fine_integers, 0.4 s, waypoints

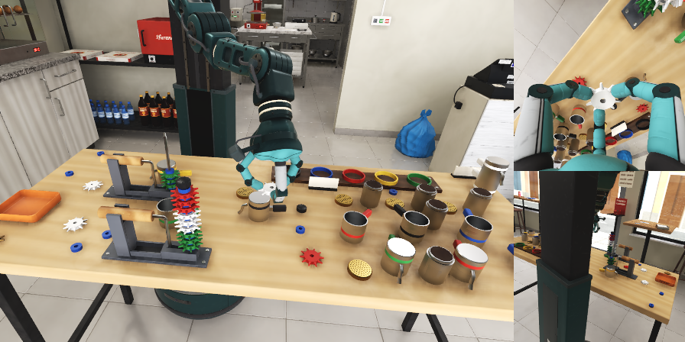R 483 470 175, 0 0 -100, -87 -50 0, 34, tips 0 -20 135, 24 14 136, -24 14 136. Base. Camera 967 594 521, -82 -27 -51, -33 94 3
48295,46985,17507,27178,-15758,-15,3419,0,-2047,13533,2413,1393,13573,-2412,1393,13585,0,0,0

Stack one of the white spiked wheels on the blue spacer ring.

42811,32274,20522,25213,-18647,-4,1927,0,-1947,13481,2094,1197,13429,-2093,1197,13443,-29,0,-3
